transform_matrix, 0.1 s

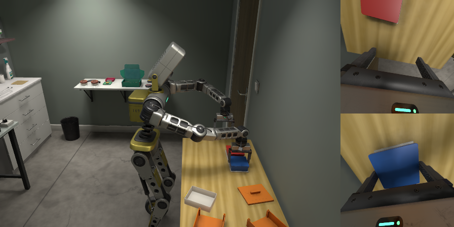R 588 -97 850, 0 0 -100, -99 -11 0, 108. L 490 154 932, 0 0 -100, -99 -11 0, 110. Base. Camera 392 -1514 1801, -15 90 -41, 99 17 -1
right matrix: 0.111 -0.994 -0.001 0.588 -0.994 -0.111 -0.004 -0.097 0.004 0.001 -1.000 0.850; gripper: 0.108
left matrix: 0.105 -0.994 -0.002 0.490 -0.994 -0.105 -0.002 0.154 0.002 0.002 -1.000 0.932; gripper: 0.110
base: 0.000 0.000 0.000

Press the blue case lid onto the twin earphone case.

right matrix: 0.109 -0.994 -0.001 0.588 -0.994 -0.109 -0.004 -0.097 0.004 0.002 -1.000 0.853; gripper: 0.090
left matrix: 0.106 -0.994 -0.001 0.490 -0.994 -0.106 -0.002 0.154 0.002 0.001 -1.000 0.932
